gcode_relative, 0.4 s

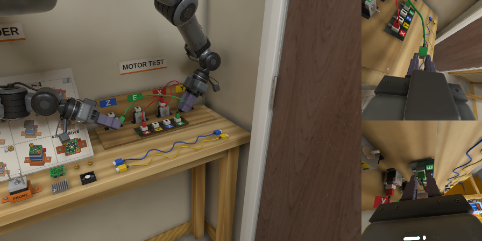R 516 -300 70, -34 46 -82, -78 -62 -2, 27. L 266 -121 109, 40 -76 -51, -66 -63 42, 19. Base. Camera -428 -457 479, 88 16 -44, 16 -99 -2

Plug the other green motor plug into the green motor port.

T1 G91 G1 X-31.8 Y-12.7 Z32.9 A9.4 B-6.3 C8.7 S37.8
T2 G91 G1 X0.0 Y0.0 Z0.0 A0.0 B0.0 C0.0 S0.0
